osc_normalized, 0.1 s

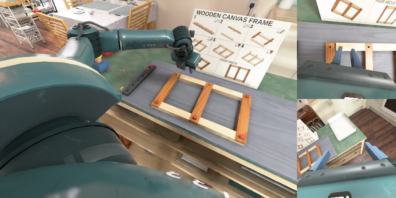R 376 -346 1287, 76 3 -65, -1 -100 -6, 110. L 579 380 956, 53 8 -84, 16 -99 1, 26. Base. Head 51 46. Camera 81 62 1336, 44 54 -72, 77 -64 0

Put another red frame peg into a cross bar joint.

[0.000, 0.000, 0.000, 0.000, 0.000, 0.000, -1.00, -0.066, 0.142, -0.001, -0.001, -0.003, 0.033, 0.53, 0.000, 0.000, 0.000, 0.000, 0.000]
